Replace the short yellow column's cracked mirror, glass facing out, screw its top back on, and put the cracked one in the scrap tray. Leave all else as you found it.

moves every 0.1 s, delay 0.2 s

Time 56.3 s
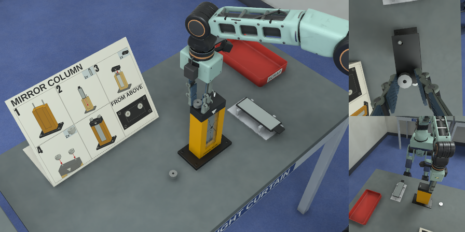C549 R523724453500600500566500425033e596636407

R500502498500466499500
R502502496500451499500e507497510
R502502497500444499500e508498512
R502502497499443499500
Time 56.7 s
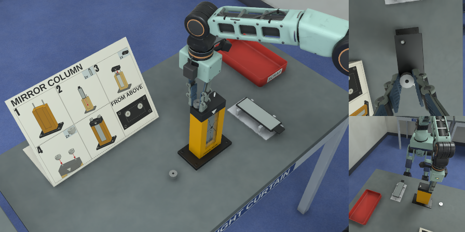C549 R522724453500600501586500450024e597636410

R502502497499443499500
R503503497499442499500
R503503497500442498500
R503503497500442498500
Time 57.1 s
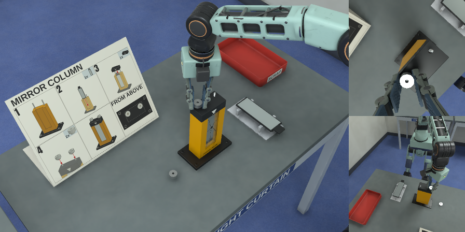C549 R522724453499600501592501539024e600636414

R503503497500442498500
R503503497500443497500
R503503497500443497500
R503503498500442497500
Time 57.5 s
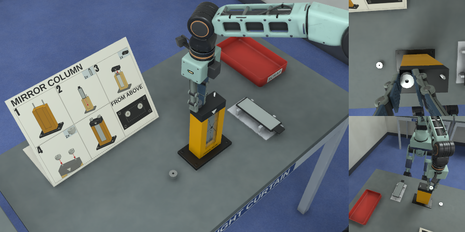C549 R522724453498600501542500591024e602637417

R504503498500442498500
R504503498500443498500
R504503498500442498500
R504504498500443498500
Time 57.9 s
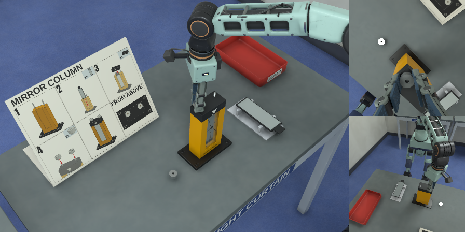C549 R522724453498600500460499592024e604638421

R504504498500443498500e504508512
R503504499500443498500e504508512
R503504499500443498500e503508510
R503504499500443498500e503508509
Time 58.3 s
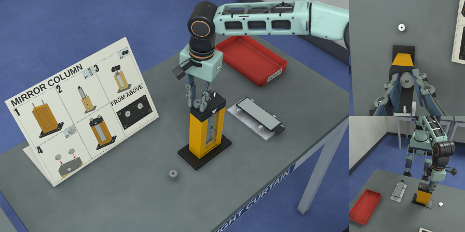C549 R522724453499600500405499531024e606641426

R503504499500442498500
R503504499500446498500
R503504499500458498500
R503504499500474498510
